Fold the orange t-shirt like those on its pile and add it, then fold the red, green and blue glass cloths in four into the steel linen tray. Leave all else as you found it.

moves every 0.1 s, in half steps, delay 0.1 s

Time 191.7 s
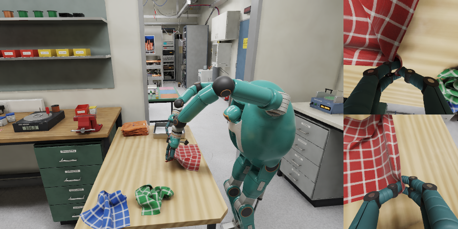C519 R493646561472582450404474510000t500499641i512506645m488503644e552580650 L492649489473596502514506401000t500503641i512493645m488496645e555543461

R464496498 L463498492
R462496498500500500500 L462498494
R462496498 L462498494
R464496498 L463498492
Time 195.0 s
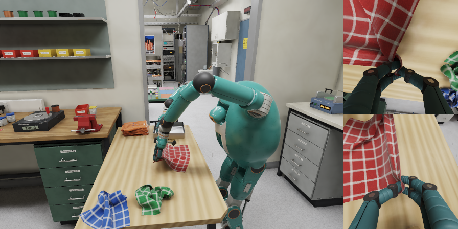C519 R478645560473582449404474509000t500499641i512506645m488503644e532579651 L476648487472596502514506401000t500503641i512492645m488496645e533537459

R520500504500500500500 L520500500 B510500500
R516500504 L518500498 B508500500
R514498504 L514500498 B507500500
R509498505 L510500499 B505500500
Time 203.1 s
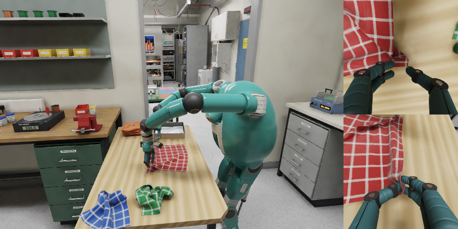C519 R464657556487582445402480494000t500499641i512506645m488503644e521589641 L464655487500600502483502402025t500520644i512479645m488478645e522560457

L493520509500492500500t500498500i500502500m500502500
L495518508500494500500t500490497i500508498m500508498
L497516506500494500500t500501500i500500501m500500501
L498516504502494500500t500497500i500503500m500503500
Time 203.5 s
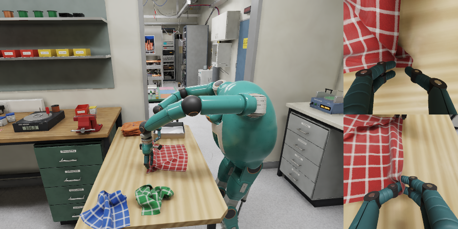C519 R464657556487582445402480494000t500499641i512506645m488503644e521589641 L463659489500600502489502401014t500515643i512483645m488483645e521564460

L498516504502494500500t500505503i500498502m500498502
L498516502500496500500t500498500i500502499m500502499
L500516500t500503502i500499501m500499501
L500516500t500502501
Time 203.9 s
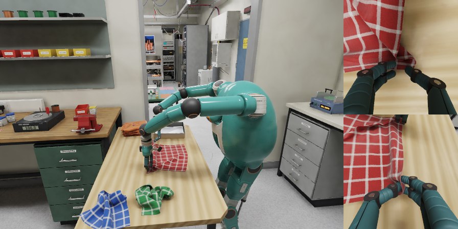C519 R464657556487582445402480494000t500499641i512506645m488503644e521589641 L462663490500600503493503400017t500517644i512483646m488483646e520567461

L500514500
L500508500
hold
Lt500502501
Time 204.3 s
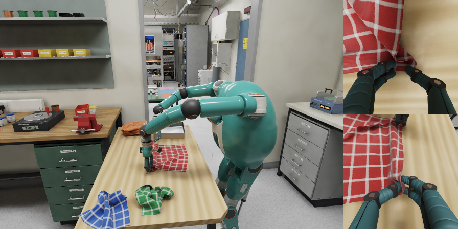C519 R465657556487582445402480494000t500499641i512506645m488503644e521589641 L462664490500600502493502400019t500518645i512482647m488482647e520568462

hold
Lt500503501i500499500
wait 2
Lt500503501i500499500
Lt500501501i500501500m500501500
Lt500495499i500505499m500505499
Lt500490496i500509497m500509497
Lt500488496i500510497m500510497
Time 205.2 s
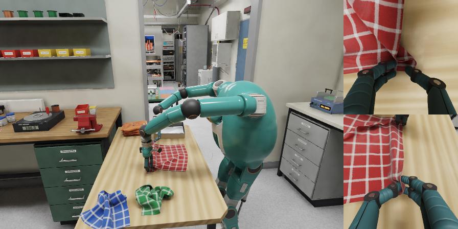C519 R465658556487582445402480494000t500499641i512506645m488503644e521589641 L462664490500600502493502400014t500516644i512484646m488484646e520568462

Lt500493498i500506498m500506498
Lt500495499i500505499m500505499
hold
Lt500494499i500505499m500506499
Lt500490496i500508497m500509497
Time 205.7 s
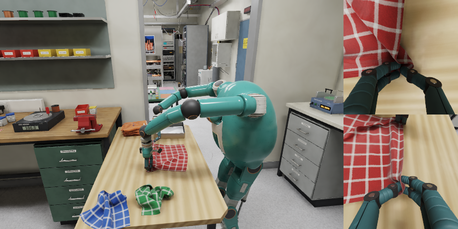C519 R464657556487582445402480494000t500499641i512506645m488503644e521589641 L462665490500600503492502400000t500507642i512493644m488492644e520568462

Lt500485492i500512495m500513494
L500504500t500478486i500518491m500519490
Lm500520490
Li500516492
Lt500479487
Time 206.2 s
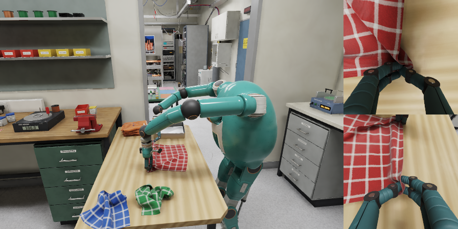C519 R464657556487582445402480494000t500499641i512506645m488503644e521589641 L462665490500600503492503400000t500504641i512496643m488494644e520568462

hold
L502504500
Li500516491
hold
L500504500
R498494500 L500494498
R496480502 L501472494502500502500
R496468502 L501452490502500504500
R498464502 L501444490502500504500i500512494m500520490
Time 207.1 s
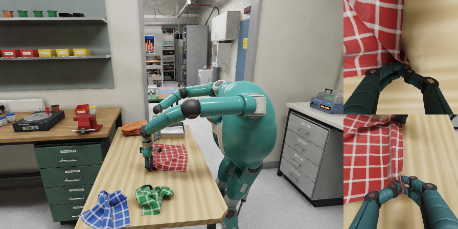C519 R464656556487582445402480494000t500499641i512506645m488503644e521588642 L463663489500600503492503400000t500502640i512500641m488493644e521566460

R500464502 L503446492504500504500
R500462502 L501446492i500512494
R500462502e499474508 L503448492504500502500t500482488
R500460502 L505450494506500503500m500521489
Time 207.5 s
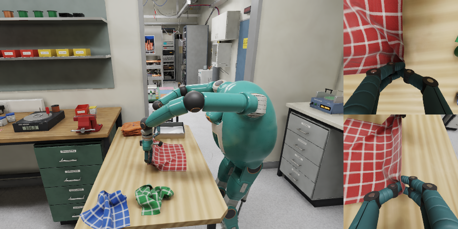C519 R464648557487582445402480494000t500499641i512506645m488503644e521584643 L463651487496600505492504400000t500501640i512501642m488494644e523557455

R500458502 L507450495506500503500i500512493
R500456502 L509446495504500502500i500513493
R502458502 L511450495504500502500
R502456502 L510452497504500502500
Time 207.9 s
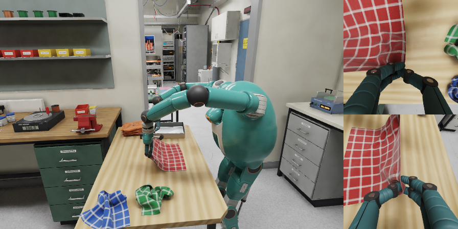C519 R464639557487582445402480494000t500499641i512506645m488503644e521579644 L464640486494599508492508401000t500500640i512501642m488494644e526549450

R502454500 L512450497504500502500
R502454502 L514450498504500502500
R502452502 L516452498506500503500
R502452500 L516452498506500503500e526464483
